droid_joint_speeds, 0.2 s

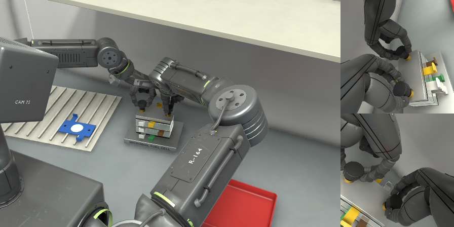R joints 111 20 -117 84 79 -53 63, 628 -43 924, -2 -1 -100, 99 15 -2, 21, tips 14 23 104, 20 56 105, 5 57 105, -8 34 53, -18 33 48. L joints 102 26 -105 77 106 -47 -6, 616 38 925, 0 2 -100, -60 80 1, 21, tips 11 -21 104, 20 -55 106, 5 -55 105, -8 -34 53, -18 -33 48. Torso joints 617. Base. Camera -169 -349 1575, 74 27 -62, 38 -92 4

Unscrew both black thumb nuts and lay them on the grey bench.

[-0.48, 0.29, 0.63, -0.36, 1.10, 0.23, -2.93, 0.92, -0.003, 0.007, -0.001, -0.002, -0.014, -0.001, 0.000, -0.009, 0.000, 0.000, 0.000, -0.006, 0.004, 0.001, -0.008, 0.54, -0.32, -0.69, 0.45, -1.27, -0.15, 3.19, 0.93, 0.000, 0.000, 0.000, 0.000, 0.000, 0.000, 0.000, 0.000, 0.000, 0.000, 0.000, -0.006, -0.001, 0.000, -0.008, 0.001, 0.000, 0.000, 0.00]
